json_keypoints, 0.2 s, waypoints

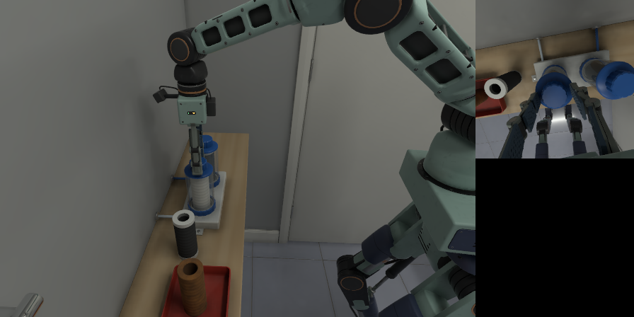R 635 0 193, 1 0 -100, 19 -98 0, 60. Base. Camera 434 610 611, 13 -83 -55, -99 -16 0
{"arm": {"points": [633.7, -0.5, 313.2, 626.9, 38.8, 193.2, 642.2, -39.5, 193.2]}, "base": [0.0, 0.0, 0.000]}

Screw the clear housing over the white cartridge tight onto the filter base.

{"arm": {"points": [633.7, -0.5, 315.2, 625.7, 44.7, 195.2, 643.4, -45.3, 195.2]}}
